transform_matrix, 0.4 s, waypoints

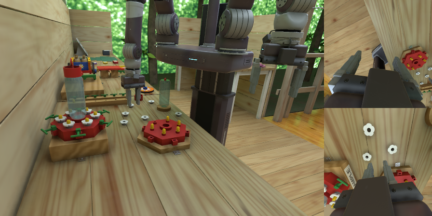R 342 -96 104, 0 0 -100, -96 28 0, 30. L 236 424 266, 1 0 -100, 57 -82 0, 94. Base. Camera 819 589 405, -64 -67 -37, -73 68 4
right matrix: -0.282 -0.959 -0.004 0.342 -0.959 0.282 0.004 -0.096 -0.003 0.005 -1.000 0.104; gripper: 0.030
left matrix: 0.820 0.572 0.009 0.236 0.572 -0.820 0.003 0.424 0.009 0.003 -1.000 0.266; gripper: 0.094
base: 0.000 0.000 0.000

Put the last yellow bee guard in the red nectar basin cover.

right matrix: -0.331 -0.944 -0.001 0.398 -0.944 0.331 0.001 -0.237 -0.001 0.001 -1.000 0.104
left matrix: 0.820 0.572 0.008 0.236 0.572 -0.820 0.005 0.424 0.010 0.001 -1.000 0.266
